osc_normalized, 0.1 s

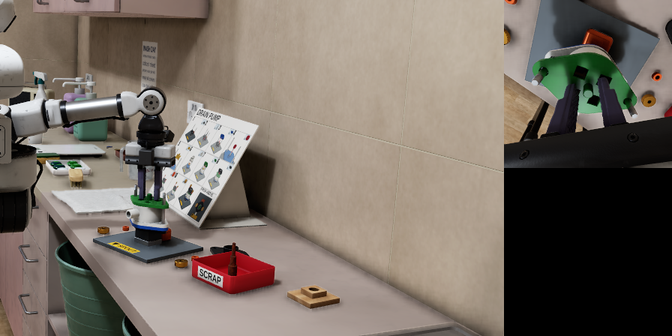R 635 214 1044, 1 0 -100, 77 -63 1, 25. Base. Camera -60 -1390 1434, 51 84 -18, 86 -51 6

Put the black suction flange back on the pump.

[0.000, 0.000, 0.056, 0.000, 0.000, 0.000, 0.55, 0.000, 0.000, 0.000]
